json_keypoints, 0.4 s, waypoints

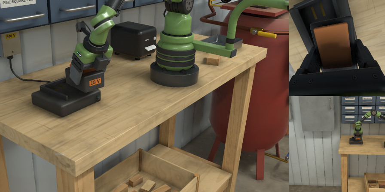R 378 -62 1005, -7 -41 -91, -99 15 0, 72. Camera 1065 650 1377, -74 -54 -41, -60 80 3
{"arm": {"points": [386.0, -12.8, 1114.2, 423.4, -69.4, 1005.1, 332.6, -55.5, 1005.4]}}

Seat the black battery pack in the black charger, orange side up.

{"arm": {"points": [399.5, -18.5, 1114.7, 440.7, -69.3, 1006.1, 358.9, -69.0, 1005.8]}}
